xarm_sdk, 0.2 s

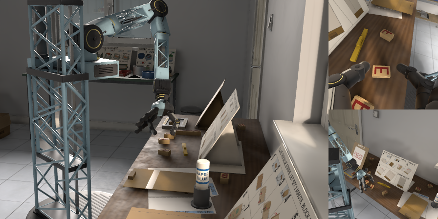R 252 -356 58, -50 -58 -64, -79 62 6, 62, tips 0 -44 176, 30 125 157, 0 42 178, -30 125 157. Base. Camera -985 -1571 581, 69 68 -23, 70 -71 2
arm.set_servo_cartesian([252.4, -356.1, 58.4, 174.7, -49.9, -124.0])
arm.set_gripper_position(346)
arm.move_thumb(0.0, -43.6, 175.6)
arm.move_index(30.3, 124.9, 156.6)
arm.move_middle(0.0, 41.8, 178.2)
arm.move_ring(-30.3, 124.9, 156.6)
base.move(0.0, 0.0, 0.0)

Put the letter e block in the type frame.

arm.set_servo_cartesian([252.4, -355.7, 48.3, 174.7, -49.9, -123.5])
arm.set_gripper_position(348)
arm.move_thumb(0.0, -43.9, 175.7)
arm.move_index(30.3, 125.8, 156.1)
arm.move_middle(0.0, 41.1, 178.4)
arm.move_ring(-30.3, 125.7, 156.1)
